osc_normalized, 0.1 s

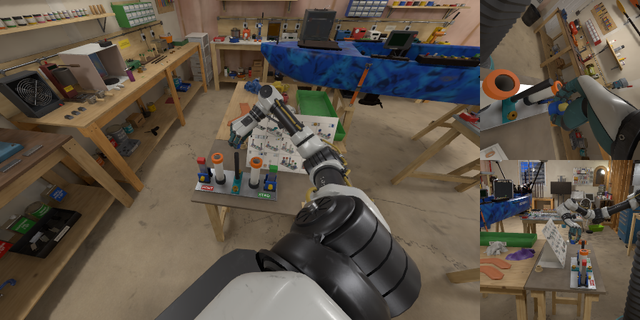R 459 -397 1079, 30 19 -94, -3 98 18, 23, tips 14 21 124, 24 58 125, 7 61 125, -10 43 56, -22 41 51. Base. Head -41 47. Camera 52 -59 1546, 51 -45 -73, -66 -75 0

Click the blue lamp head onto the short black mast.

[-0.065, 0.055, 0.040, -0.020, 0.014, 0.076, 0.82, 0.000, 0.000, 0.000, 0.000, 0.000, 0.000, 0.000, 0.000, 0.000, 0.000, 0.000, 0.000, 0.000, 0.000, 0.000, 0.000, 0.000, 0.000, 0.000, 0.000]
